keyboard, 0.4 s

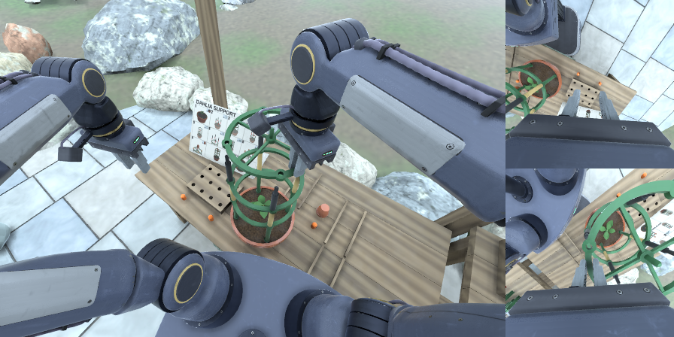R 92 344 249, 1 100 0, -40 1 92, 11. L -287 406 300, 0 100 0, -96 0 28, 36. Base. Camera 900, 0 81 58, 100 0 0

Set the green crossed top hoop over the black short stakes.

R> a5 f21 s9 x11
